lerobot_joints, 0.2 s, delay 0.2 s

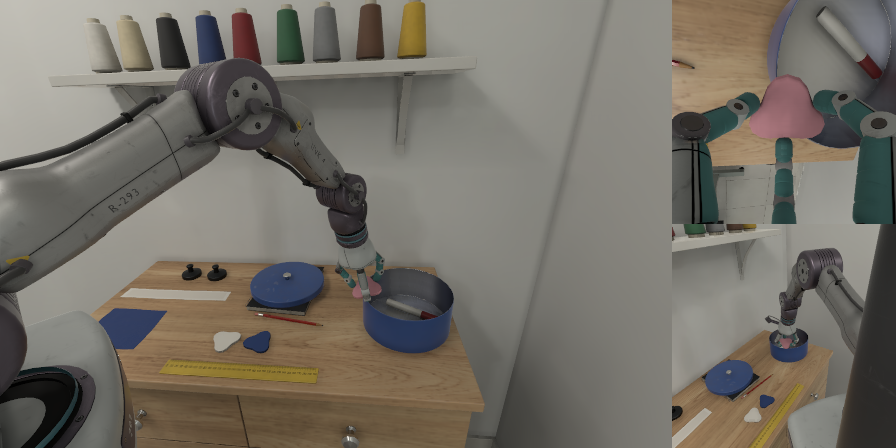R joints -9 56 80 27 75, 563 79 125, 28 4 -96, 40 -91 8, 45, tips 0 -27 123, 27 16 123, -25 14 123. Torso joints 756. Camera 184 -310 494, 57 72 -39, 77 -63 -3
{"j1.pos": -8.8, "j2.pos": 56.4, "j3.pos": 79.8, "j4.pos": 27.4, "j5.pos": 74.7, "grip.pos": 38, "thumb_x.pos": 0.0, "thumb_y.pos": -27.5, "thumb_z.pos": 123.1, "index_x.pos": 27.2, "index_y.pos": 15.7, "index_z.pos": 122.7, "middle_x.pos": -24.7, "middle_y.pos": 14.3, "middle_z.pos": 122.7, "t1.pos": 756.0}

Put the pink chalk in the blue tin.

{"j1.pos": -4.7, "j2.pos": 73.1, "j3.pos": 46.9, "j4.pos": 42.4, "j5.pos": 77.2, "grip.pos": 25, "thumb_x.pos": 0.0, "thumb_y.pos": -22.7, "thumb_z.pos": 121.7, "index_x.pos": 22.2, "index_y.pos": 12.7, "index_z.pos": 121.3, "middle_x.pos": -20.0, "middle_y.pos": 11.4, "middle_z.pos": 121.4, "t1.pos": 756.0}
